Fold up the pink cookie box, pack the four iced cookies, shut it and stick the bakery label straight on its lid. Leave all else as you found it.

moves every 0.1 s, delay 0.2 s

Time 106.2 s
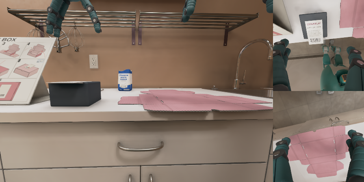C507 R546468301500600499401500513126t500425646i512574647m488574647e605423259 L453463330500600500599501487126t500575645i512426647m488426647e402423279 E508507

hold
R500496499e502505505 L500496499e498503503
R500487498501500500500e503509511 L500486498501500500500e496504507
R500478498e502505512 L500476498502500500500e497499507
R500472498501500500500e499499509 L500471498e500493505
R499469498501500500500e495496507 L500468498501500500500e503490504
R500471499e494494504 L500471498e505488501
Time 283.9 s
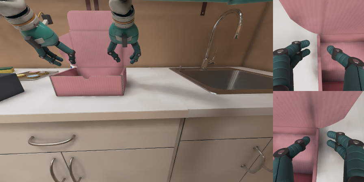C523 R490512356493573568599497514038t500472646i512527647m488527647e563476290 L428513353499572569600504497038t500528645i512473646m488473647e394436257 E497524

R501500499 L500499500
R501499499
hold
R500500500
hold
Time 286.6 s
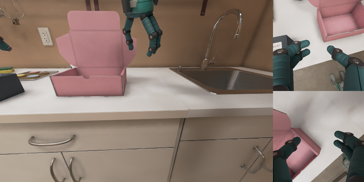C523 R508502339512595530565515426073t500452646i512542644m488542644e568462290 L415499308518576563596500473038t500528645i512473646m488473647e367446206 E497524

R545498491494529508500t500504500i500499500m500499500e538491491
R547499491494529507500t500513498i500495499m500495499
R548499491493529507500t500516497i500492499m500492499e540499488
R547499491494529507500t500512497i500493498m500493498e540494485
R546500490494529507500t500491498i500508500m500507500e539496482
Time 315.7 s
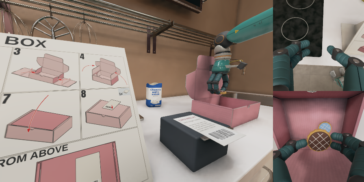C508 R604522370499600499410499456049t500468633i512533637m488533636e620452299 L383505224471576558589500545038t500528645i512473646m488473647e418454118 E454508

R507550505i500497499e492506514
R502550502m500498499e492507514
R500535500
R499516500
R500508499
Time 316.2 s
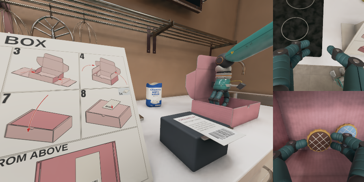C508 R608543373500600499409500458048t500468633i512533636m488533636e616455305 L383505224471576558589500545038t500528645i512473646m488473647e418454118 E454508

R499506499t500502499i500498499
R499502500t500501500i500499500m500499500
R500498500t500499501i500501501m500501501
R500496500t500498504i500502504m500502504
R500496500t500498504i500503505m500504505
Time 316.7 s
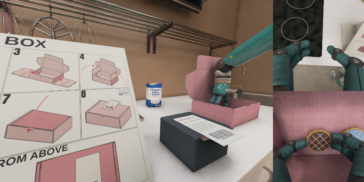C508 R608546373500600500409500458050t500467633i512534637m488534636e615455307 L383505224471576558589500545038t500528645i512473646m488473647e418454118 E454508

R500497500i500502504m500502504
Rt500496503i500502501m500502501
Rt500495503m500501500
Rt500496502m500502500
R500499500i500501500m500501500
R500490500i500501500
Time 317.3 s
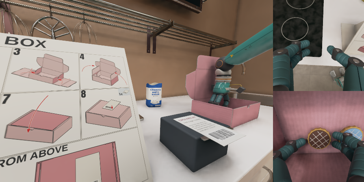C508 R608545373500600500409500458060t500461640i512538641m488538641e616455306 L383505224471576558589500545038t500528645i512473646m488473647e418454118 E454508

R500479500t500498502i500503502m500502502
R500463500
R497451498t500498501
R487451491500497500500m500501500
R475461483500494499500
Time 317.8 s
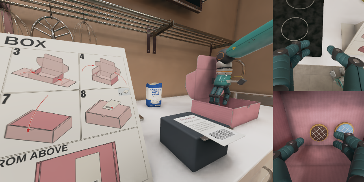C508 R608533373500600500409500458065t500458642i512541642m488540643e617454303 L383505224471576558589500545038t500528645i512473646m488473647e418454118 E454508

R464478475500491499500e509498486
R457492471499489500500e507500488
R454498469499488501500e504500492
R453500468499488500500e502500496
R452498468500488500500e501500499
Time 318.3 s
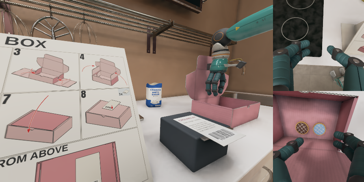C508 R589519360501600500418501443066t500458642i512541643m488541642e622451294 L383505224471576558589500545038t500528645i512473646m488473647e418454118 E454508

R453499469500488501500e498500504
R452500470499488501500e495501509
R450500473499488501500
R447501482499491501500
R445502492499495501500
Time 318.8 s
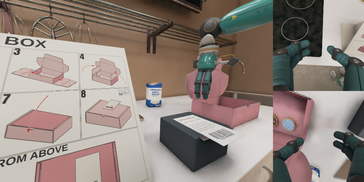C508 R563519343501600501433501426066t500458642i512541643m488541642e620452298 L383505224471576558589500545038t500528645i512473646m488473647e418454118 E454508

R444503502
R445503509
R444503511
R444503511
R444503511
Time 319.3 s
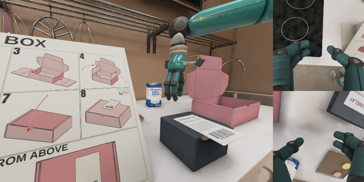C508 R533520344501600499436500423066t500458642i512541643m488541642e602454318 L383505224471576558589500545038t500528645i512473646m488473647e418454118 E454508

R444503510500498501500e451506526
R444504508500492501500e450504521
R443503506501487501500
R444505505500484500500
R444505505500483500500
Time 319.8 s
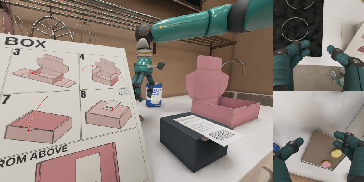C508 R503522349500600500444500417066t500458642i512541643m488541642e575458332 L383505224471576558589500545038t500528645i512473646m488473647e418454118 E454508

R444506505500482501500
R446508504501483501500
R457520503501487501500
R470531502501492500500
R486524502500497500500
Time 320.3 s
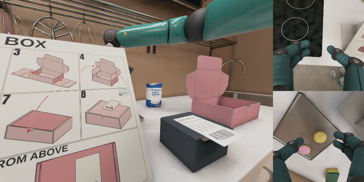C508 R475527352500600500472500404066t500458642i512541643m488541642e547465334 L383505224471576558589500545038t500528645i512473646m488473647e418454118 E454508

R496509501
R500500500
hold
R500503500
R499516502499500501500
